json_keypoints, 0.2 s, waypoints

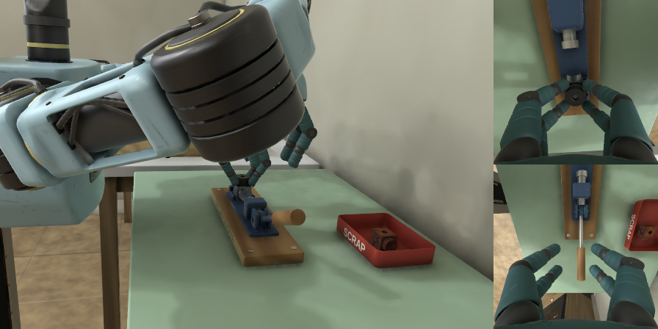R 381 -161 1035, 0 0 -100, 100 0 0, 43, tips 19 -29 131, 19 30 131, -19 29 131, -19 -29 131. L 393 50 934, 0 0 -100, -99 11 0, 18, tips 18 17 131, 19 -17 131, -19 -17 131, -19 18 131. Base. Camera 192 -729 1186, 25 93 -27, 97 -24 6
{"right": {"points": [381.1, -161.3, 1155.3, 349.3, -161.2, 1035.4, 411.9, -161.0, 1035.1], "thumb": [18.6, -29.2, 131.4], "index": [18.6, 29.6, 131.4], "middle": [-18.6, 29.2, 131.1], "ring": [-18.6, -29.2, 131.1]}, "left": {"points": [393.3, 50.2, 1053.9, 374.2, 52.2, 934.0, 412.1, 48.2, 933.9], "thumb": [18.3, 17.2, 131.1], "index": [18.6, -17.1, 131.0], "middle": [-18.6, -17.0, 131.0], "ring": [-18.6, 17.6, 130.9]}, "base": [0.0, 0.0, 0.000]}

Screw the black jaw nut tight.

{"right": {"points": [380.9, -161.3, 1155.6, 349.3, -161.2, 1035.8, 411.6, -161.0, 1035.5], "thumb": [18.6, -29.1, 131.4], "index": [18.6, 29.4, 131.5], "middle": [-18.6, 29.6, 131.1], "ring": [-18.6, -28.9, 131.3]}, "left": {"points": [393.4, 50.2, 1054.6, 376.4, 41.7, 934.7, 409.8, 58.8, 934.6], "thumb": [18.4, 16.9, 131.0], "index": [18.6, -16.4, 131.0], "middle": [-18.6, -16.1, 131.0], "ring": [-18.6, 17.3, 130.7]}, "base": [-0.2, 0.0, 0.000]}
